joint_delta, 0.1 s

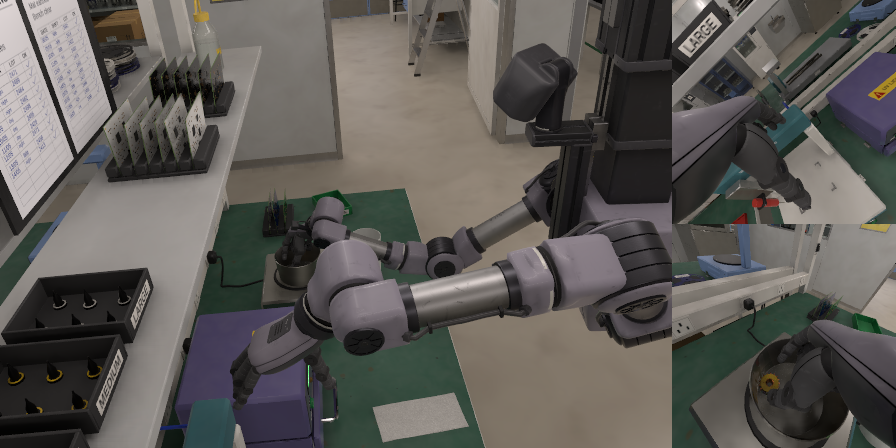R joints 50 -2 63 -23 -77 70, 740 -304 166, 35 23 -91, 47 -88 -5, 26, tips 15 18 125, 23 74 126, 5 44 74, -11 40 66, -27 38 59. L joints -22 144 70 -24 48 165, 593 425 482, 0 0 -100, -100 0 0, 96, tips 15 12 123, 26 -105 124, 5 -106 125, -16 -106 122, -40 -102 103. Torso joints 565. Base. Camera 427 962 1083, 11 -84 -53, -99 -8 -9

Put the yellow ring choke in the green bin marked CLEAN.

R493497473493533516499t500500500i500500500m500501501r500500500l500499500 B500500500
